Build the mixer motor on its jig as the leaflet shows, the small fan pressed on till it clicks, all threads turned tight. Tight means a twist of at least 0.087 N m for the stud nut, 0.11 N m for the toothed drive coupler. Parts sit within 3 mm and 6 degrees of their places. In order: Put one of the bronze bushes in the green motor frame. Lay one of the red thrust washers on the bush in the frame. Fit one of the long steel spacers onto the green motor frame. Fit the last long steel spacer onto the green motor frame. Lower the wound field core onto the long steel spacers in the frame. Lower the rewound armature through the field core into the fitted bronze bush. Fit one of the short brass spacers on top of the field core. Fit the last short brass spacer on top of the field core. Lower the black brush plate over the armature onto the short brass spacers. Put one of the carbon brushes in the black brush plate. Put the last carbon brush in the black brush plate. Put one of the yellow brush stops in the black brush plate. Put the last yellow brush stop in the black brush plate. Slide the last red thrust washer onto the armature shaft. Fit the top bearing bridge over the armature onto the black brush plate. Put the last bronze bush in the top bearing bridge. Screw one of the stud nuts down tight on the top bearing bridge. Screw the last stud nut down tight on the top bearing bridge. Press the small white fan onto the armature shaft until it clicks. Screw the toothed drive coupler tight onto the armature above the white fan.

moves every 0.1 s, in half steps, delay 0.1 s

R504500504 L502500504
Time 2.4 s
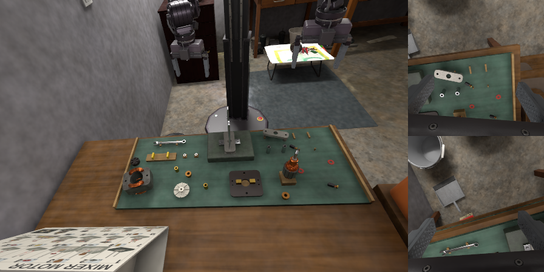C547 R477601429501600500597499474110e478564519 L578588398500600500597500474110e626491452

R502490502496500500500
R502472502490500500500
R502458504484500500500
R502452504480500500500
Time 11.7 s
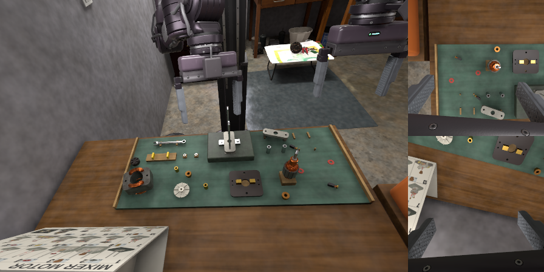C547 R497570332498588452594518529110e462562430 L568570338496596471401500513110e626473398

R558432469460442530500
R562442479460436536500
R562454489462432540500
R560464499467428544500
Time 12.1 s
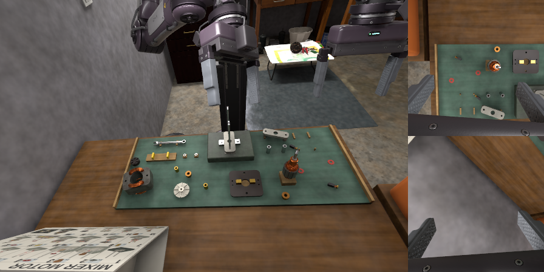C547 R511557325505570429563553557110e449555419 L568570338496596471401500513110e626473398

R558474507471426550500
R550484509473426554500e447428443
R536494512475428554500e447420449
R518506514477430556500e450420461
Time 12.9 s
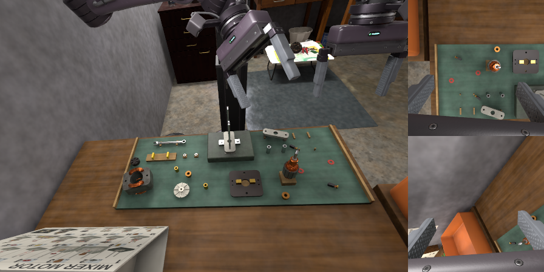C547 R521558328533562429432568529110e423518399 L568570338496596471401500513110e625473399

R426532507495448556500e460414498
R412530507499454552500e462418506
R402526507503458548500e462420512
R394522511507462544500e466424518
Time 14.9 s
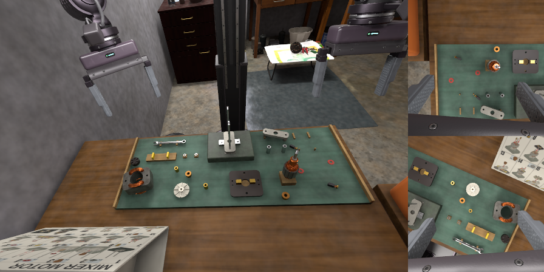C547 R451567345515595471411500455110e399475421 L568569338496596471401500513110e625472398

hold
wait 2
R500498504
R500498506
hold
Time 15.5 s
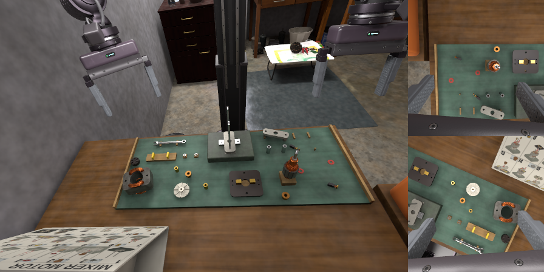C547 R451567345515595471411500455110e399475422 L568569338496596471401500513110e625472398

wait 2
R500496502
hold
Re504506496 Le498506498
Re502510498 Le498512502
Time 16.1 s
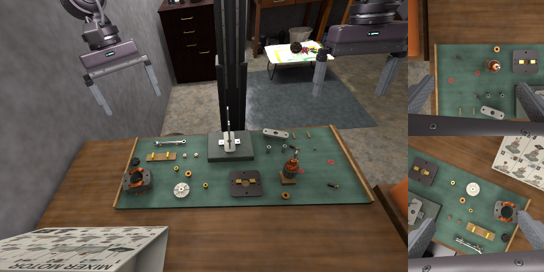C547 R451566345515595471411500455110e399475422 L568569338496596471401500513110e625472398

Re502514500 Le498514502
Re502514500 L500494502e498514502
Re502516500 L500496502e498516502
Re502520500 Le498518504
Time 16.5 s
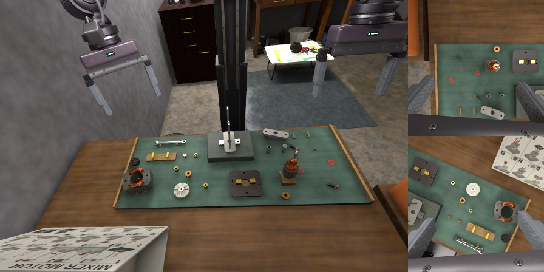C547 R451566345515595471411500455110e398479423 L568569338496596471401500513110e626476400

Re504522500 Le498520504
R502496502e504522500 Le498522504
Re504524502 Le498524504
Re504526502 Le498526506
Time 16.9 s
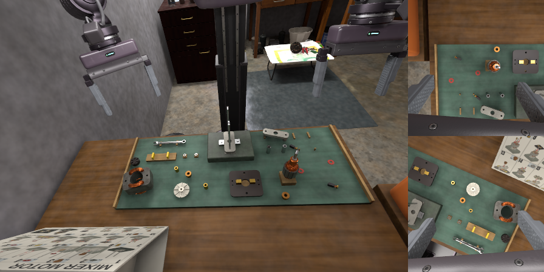C547 R451566345515595471411500455110e398483424 L568569338496596471401500513110e626480401

Re504528502 Le498526506
Re504528500 Le496526504
Re506526500 Le496526504
Re506526500 Le496526504
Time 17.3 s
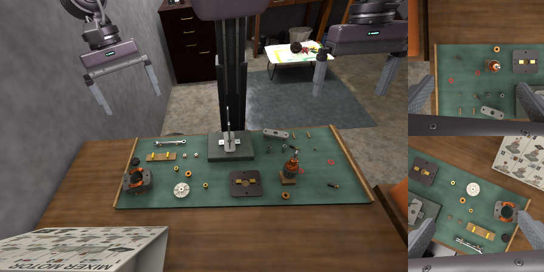C547 R451566345515595471411500455110e399491426 L568569338496596471401500513110e627487404

Re506526500 Le496526504
Re506526500 Le494526504
Re508526498 Le494528504
Re508526498 Le494528504
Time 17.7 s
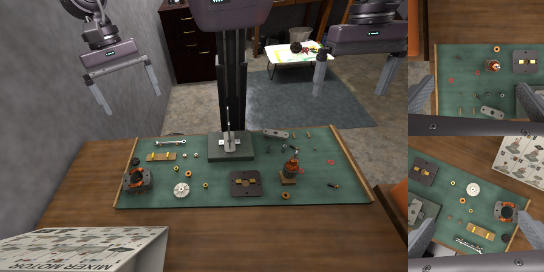C547 R451566345515595471411500455110e399495427 L568569338496596471401500513110e626491405

Re508526498 Le494526502
Re508524498 Le492526502
R500500502e508522498 Le492522502
Re508520496 Le494520502
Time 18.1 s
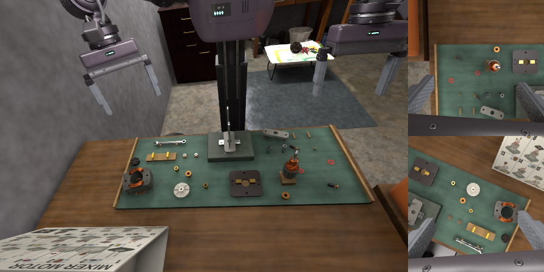C547 R451566345515595471411500455110e400501428 L568569338496596471401500513110e626498407

Re508516496 Le494518500
Re506514496 Le494516500
Re506512496 Le494512498
Re506508496 Le494510498
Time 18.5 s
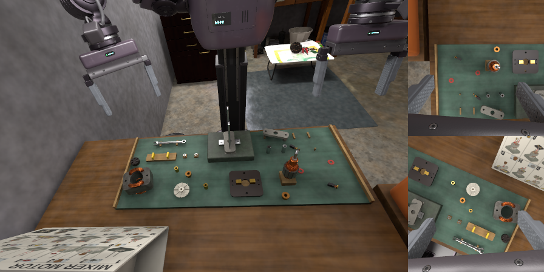C547 R451566345515595471411500455110e401506428 L568569338496596471401500513110e625502408

L500502502
hold
Re504504496 Le498504498
L502500504
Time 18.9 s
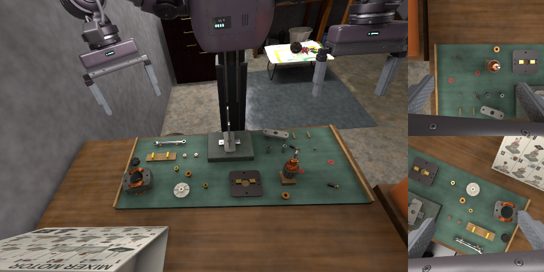C547 R451566345515595471411500455110e402507428 L568569337496596471401500513110e624503408

hold
hold
hold
R506526502498494500460
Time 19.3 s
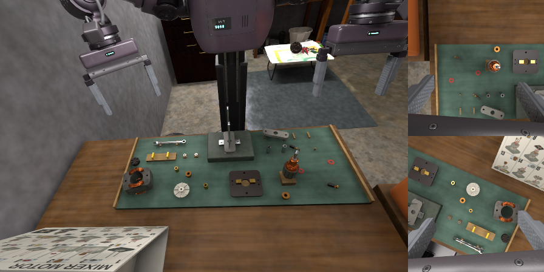C547 R451566345515595471411500455110e402507428 L568569338497596471401500513110e624503409

R514552502496486498460
R518574502496478498460
R522586500496474498500
R524594500496472496460e494530484
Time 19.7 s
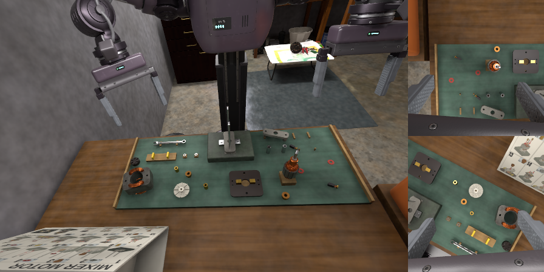C547 R454579345519594471417500444097e400514427 L568570338496596471401500513110e624503408

R524596502496472496460e496528484
R526596504494472496460
R526596502494472494500e498548476
R524596502496472494500e502548472
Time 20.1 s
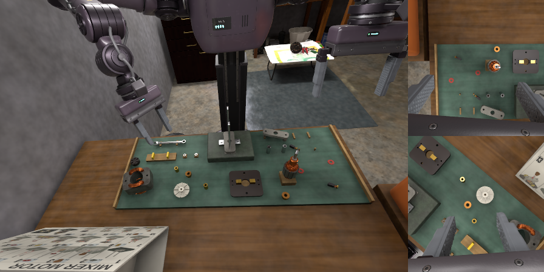C547 R459598344527593473430500429047e399519424 L568570338497596471401500513110e624503408

R524596502496472494500
R524594500496472496500
R524594502496472496500e518548462
R524590504496474494500e520550464
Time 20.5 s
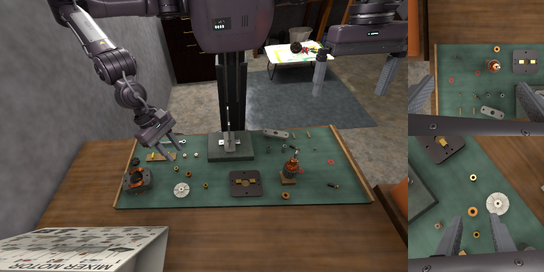C547 R465623344536591479449500414036e401531415 L568570338497596471401500513110e624504409

R520582504498476494500e524540464
R512562502498484498500e518528472
R506542502498494498500
R502520502
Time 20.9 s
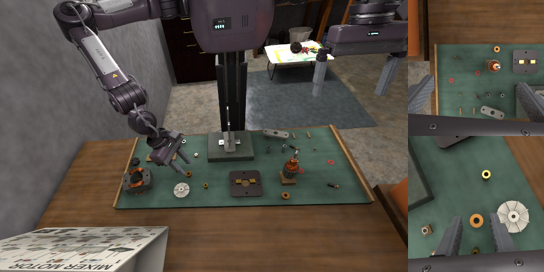C547 R469638344542589483462500408036e404537411 L568570338497596471401500513110e625503409

hold
hold
hold
hold
